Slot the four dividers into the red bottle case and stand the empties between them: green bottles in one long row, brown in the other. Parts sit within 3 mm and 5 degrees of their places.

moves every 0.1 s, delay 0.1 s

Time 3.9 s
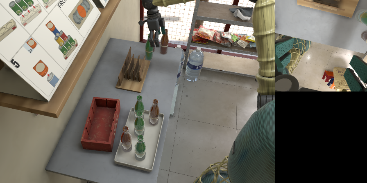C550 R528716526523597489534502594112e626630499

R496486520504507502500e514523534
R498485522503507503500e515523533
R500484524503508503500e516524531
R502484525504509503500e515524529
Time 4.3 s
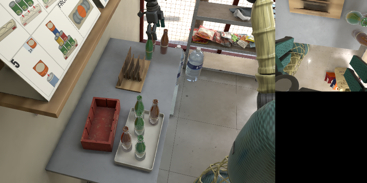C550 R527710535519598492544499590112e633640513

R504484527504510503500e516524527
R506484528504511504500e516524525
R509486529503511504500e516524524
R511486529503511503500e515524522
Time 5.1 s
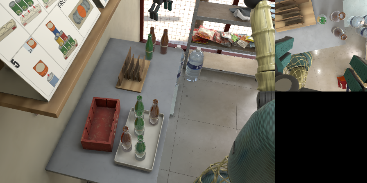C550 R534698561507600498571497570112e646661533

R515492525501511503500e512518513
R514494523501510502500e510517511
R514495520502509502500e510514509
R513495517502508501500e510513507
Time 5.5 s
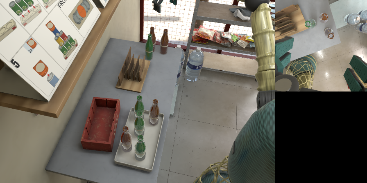C550 R541695572502600499582499558112e651668538

R512495514501506501500e507511506
R509497512500505501500e505509505
R507498509500504501500e504507504
R505498505501503500500e503505503
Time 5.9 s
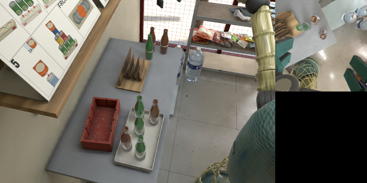C550 R546694578500600500587500550112e654672540

R503498502e501502501
hold
R499499498500500500500
hold
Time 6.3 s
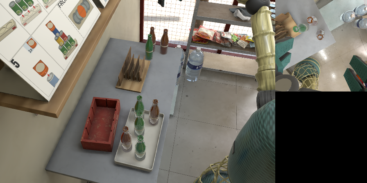C550 R547693580500600500588500548112e654673540

R500500499
R499502499500501500497
R493506494500503500500
R485512487500505500480
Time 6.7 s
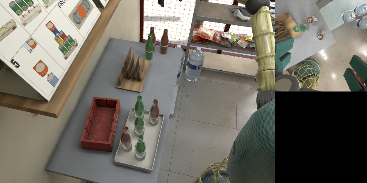C550 R546694579500600500588500547109e654673540

R475521480500507500500
R467527474500510500460
R464529472500511500500e480500498
R464530472500511501460e478501498
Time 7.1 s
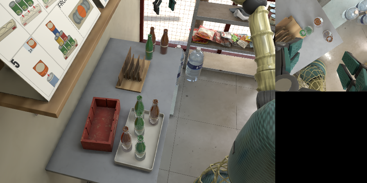C550 R534704571501600500594499535066e646672539

R465530473500511501475e477499496
R465531473500512501477e474499496
R464530472500512501500
R464531472499511501500
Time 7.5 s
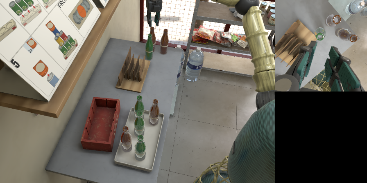C550 R519718559500600501598499518023e635671537

R464531472499511501500
R464531473500512501500e467502492
R463531472500512500500e466504491
R463531472500511501500
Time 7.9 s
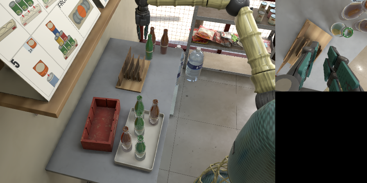C550 R503732548501600500600499501024e620671533

R464530472500511501500
R465529473500512501500
R467527475500511501500e467507488
R471525478500509501500
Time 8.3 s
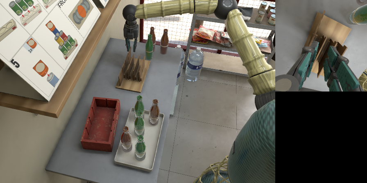C550 R487745536501600500599499484023e604673527

R480518485500506501500
R488510490500504501500
R494503495
R498500498
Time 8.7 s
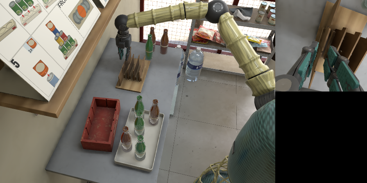C550 R479753530500600500597500475024e597674524

hold
hold
hold
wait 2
R500499499
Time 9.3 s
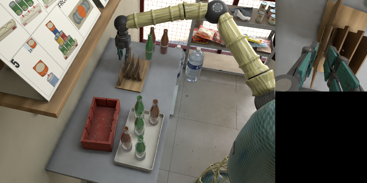C550 R479752530500600500597500475024e597674524

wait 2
R501500499
R503507499500501500500
R505516498
R504520498e501508505
R501519499e499510505
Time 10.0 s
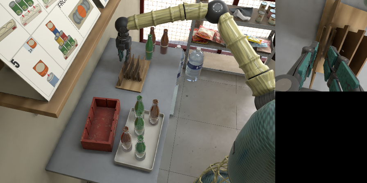C550 R480757530500600500597500475024e598676525

R500514499
R500509499500500500476
R501504499
R500502499
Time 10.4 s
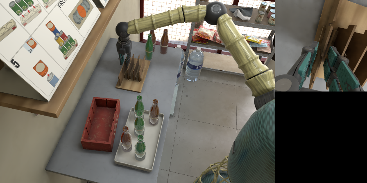C550 R480763530500600500597500475014e597678526

R500501499
hold
hold
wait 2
R500491499
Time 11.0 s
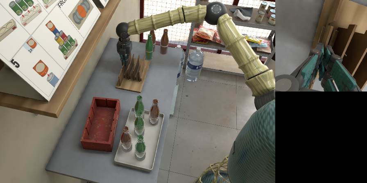C550 R480763530500600500597500475003e597678526

R500479499
R499465497e503488495
R498458491e502486493
R494464478e497485489
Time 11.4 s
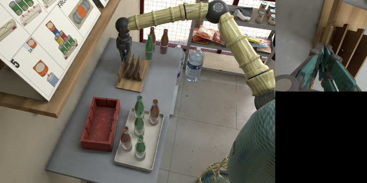C550 R480750528500600500597500475003e599673524

R491475466500499500500e491485486
R488483457500498499500e487487484
R486485451500498500500e484488482
R486489448500498500500e483490481
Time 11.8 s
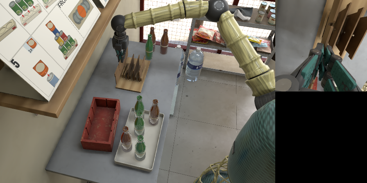C550 R475741510500600500597500477003e594667517

R486491447500498500500e483491480
R486495448500498500500e481492479
R486498448500498500500e480493478
R486499448499498500500e480494478
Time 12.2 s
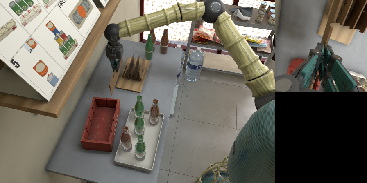C550 R468739488500600501598500480003e585663508

R485499447499498500500e479495476
R485499448500498500500e479496475
R486499448500498501500e480497475
R486499448499498501500e480497474
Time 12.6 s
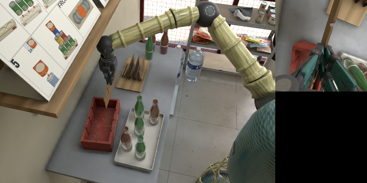C550 R462739464500600501598500482003e576661497

R486500448499498500500e479499472
R486501448500498500500e478500471
R486501449500498500500e479501471
R487502453e480502472
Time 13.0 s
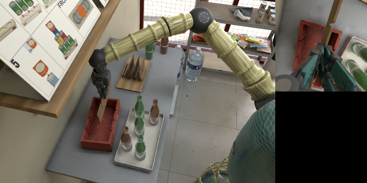C550 R455739442500600500599500485003e566661484

R489505459500499501500e483503475
R492505470
R495502481500499500500
R498500491
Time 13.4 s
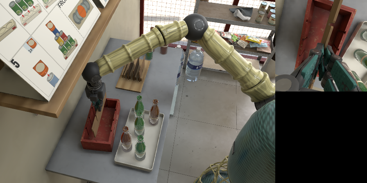C550 R451741428500600501599500487003e560662474

hold
hold
hold
R502503500
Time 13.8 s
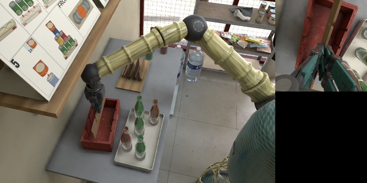C550 R451741427500600500599500487003e560662474

R503507500499499500500
R502509501
R500510501
R500514499e497507503
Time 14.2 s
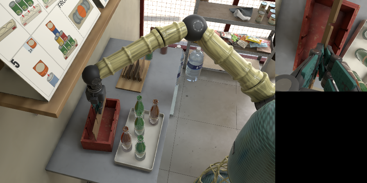C550 R452745428500600499599500488003e559663475

R500518499e496508503
R500525500e495509503
R500529500e494511503
R501527500e495510502
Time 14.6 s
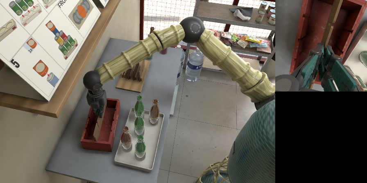C550 R452756428500600500599500488003e557667476

R501522499e496509502
R501514499
R500508500
R500504500
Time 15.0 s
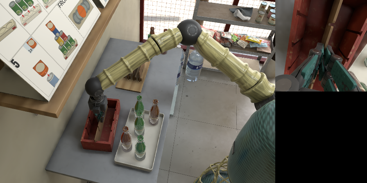C550 R452763427500600499599500488003e556670477

hold
hold
R500500500500500500516
R500499500
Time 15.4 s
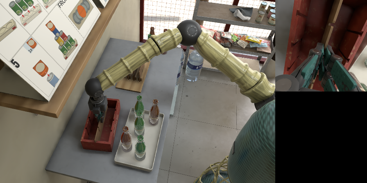C550 R452763428500600500599500488007e556670476

hold
hold
hold
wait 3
R501490501
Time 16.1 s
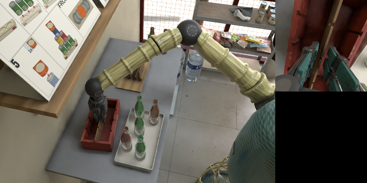C550 R452763428500600500599500488022e556670476

R501480503
R504474509e509491507
R507476517500501500500
R512486531
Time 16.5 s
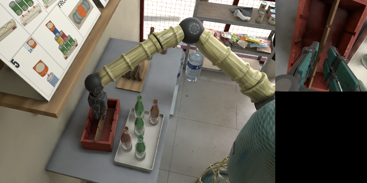C550 R453755430500600500599500487022e560666479

R515494541500502500500e521495529
R518498547e523498533
R518500550500502500503e524498532
R519500549500503500500e525498530
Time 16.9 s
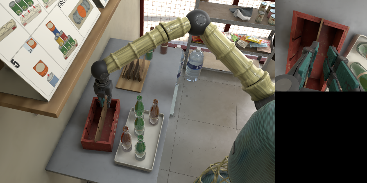C550 R460752449500600500599500485022e570664493

R519499548e524500529
R518500548500502499500e524502527
R518500549500502499500e524502526
R518500548501502499500e524503525
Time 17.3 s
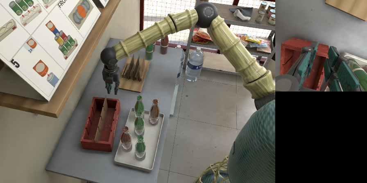C550 R468752471500600499598500481025e581664505

R519499548501502500500e525502524
R519500548500502500500e525504523
R518500549500502500500e524505522
R518500549501502500500e523506521
